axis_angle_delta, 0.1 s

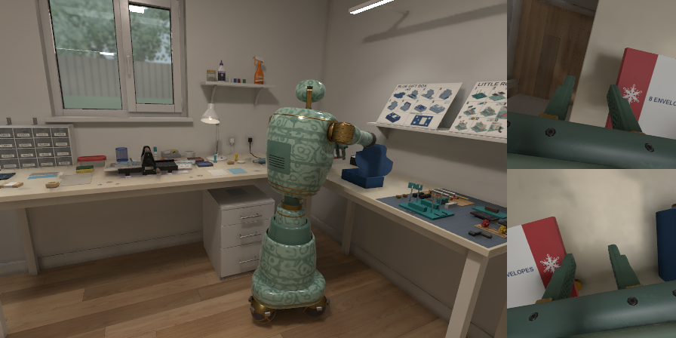R 529 32 113, 24 -9 -97, -26 -97 3, 44. L 578 235 114, 30 -5 -95, -24 -97 -2, 44. Base. Camera -1161 -1006 501, 62 74 -26, 77 -64 4

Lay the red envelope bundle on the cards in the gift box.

right position: -0.8 -0.5 0.1; rotation: 1.00 -0.09 0.00 1.1; gripper: 4.6
left position: -0.8 -1.6 0.0; rotation: -0.88 0.24 -0.41 1.4; gripper: 4.6
base: 0.0 0.0 0.0
